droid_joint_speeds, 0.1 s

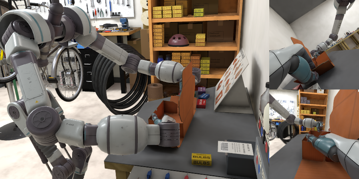R joints 67 35 -49 72 117 -81 -56, 670 -115 0, -47 41 -78, 21 91 35, 17, tips 89 108 107, 41 141 146, 8 151 154. L joints 58 42 -32 69 134 -83 -94, 702 251 42, -1 -72 -69, 1 69 -72, 0, tips 21 -44 153, 25 -66 155, 9 -54 93. Torso joints 459. Base. Camera 993 -1142 591, -36 87 -32, 93 37 -6

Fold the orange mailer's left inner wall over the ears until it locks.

[0.00, 0.00, 0.00, 0.00, 0.00, 0.00, 0.00, 0.84, 0.000, 0.000, 0.000, 0.000, 0.000, 0.000, 0.000, 0.000, 0.000, 0.07, 0.13, -0.11, 0.33, -0.23, 0.22, 0.30, 1.00, 0.009, -0.077, -0.020, 0.016, 0.072, -0.023, 0.000, 0.005, -0.015, 0.000, 0.000, 0.000, 0.00]
